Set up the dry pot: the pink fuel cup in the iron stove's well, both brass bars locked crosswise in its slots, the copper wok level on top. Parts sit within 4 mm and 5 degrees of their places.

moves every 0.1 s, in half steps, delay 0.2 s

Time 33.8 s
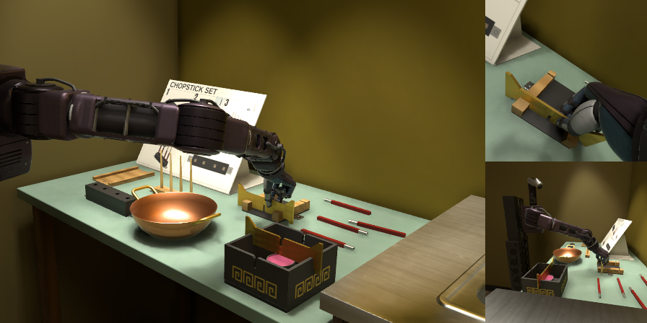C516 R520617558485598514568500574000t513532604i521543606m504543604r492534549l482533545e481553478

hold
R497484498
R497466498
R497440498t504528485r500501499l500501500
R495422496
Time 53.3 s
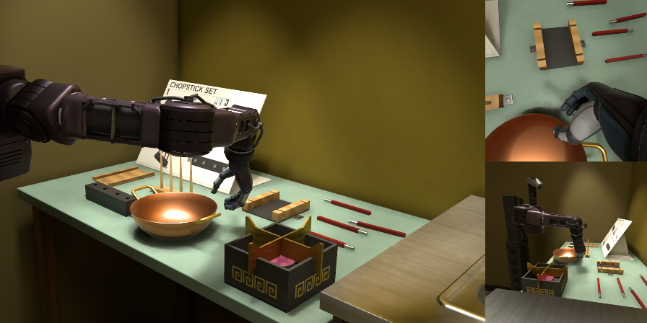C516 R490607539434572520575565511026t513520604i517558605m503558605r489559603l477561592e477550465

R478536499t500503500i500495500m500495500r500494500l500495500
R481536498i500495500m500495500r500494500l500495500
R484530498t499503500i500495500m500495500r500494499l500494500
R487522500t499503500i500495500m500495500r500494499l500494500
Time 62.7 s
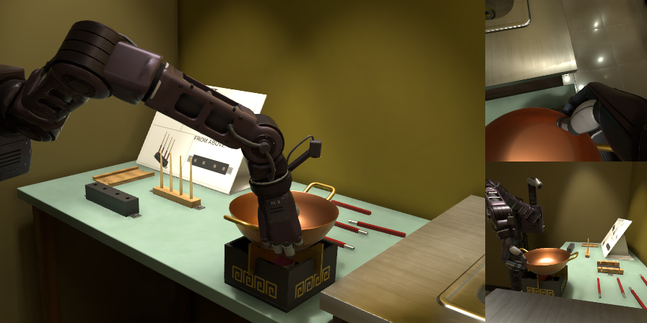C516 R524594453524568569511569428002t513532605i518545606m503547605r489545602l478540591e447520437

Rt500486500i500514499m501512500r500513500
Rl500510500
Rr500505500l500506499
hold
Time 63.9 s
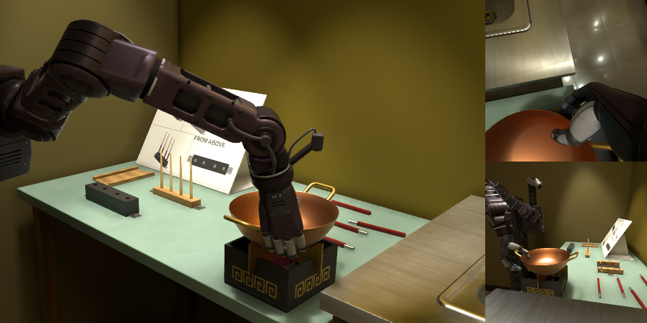C516 R524590451524568570511569429037t513515604i518564606m504563605r489564602l477566591e446520436

R504424468
R504438475
R502462487
R501482496
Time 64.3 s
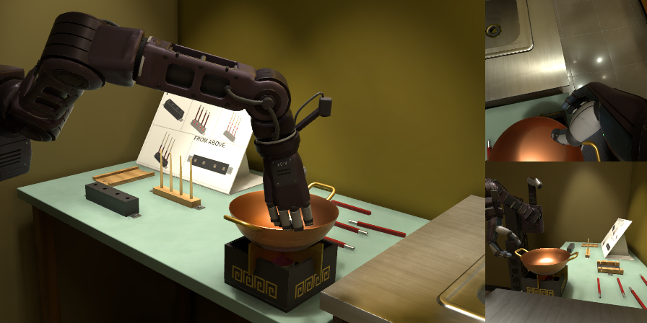C516 R525575445524567570511570429037t513515604i518564606m504563605r489564602l477566591e444517436

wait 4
R499498504
R501498506
hold
hold
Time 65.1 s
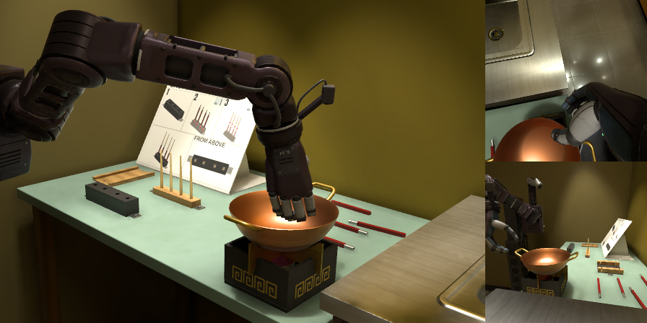C516 R525571443524567570511570429037t513515604i518564606m504563605r489564602l477566591e444517436

hold
hold
hold
hold
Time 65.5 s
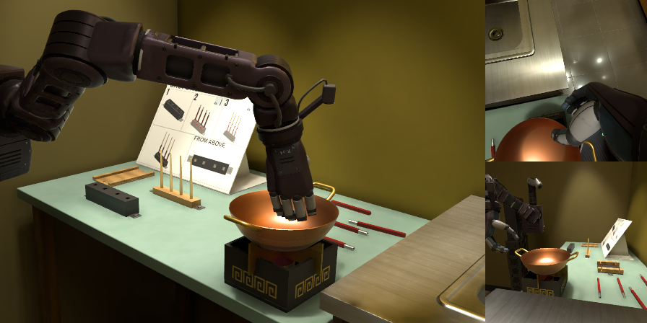C516 R526571443524567570511570429037t513515604i518564606m504563605r489564602l477566591e444517437

hold
hold
hold
hold
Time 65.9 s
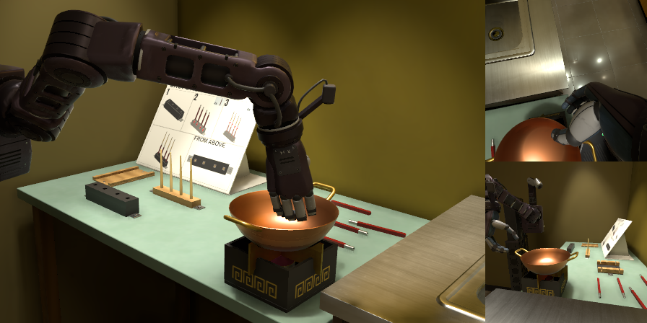C516 R526571443524567570511570429037t513515604i518564606m504563605r489564602l477566591e444517437

done
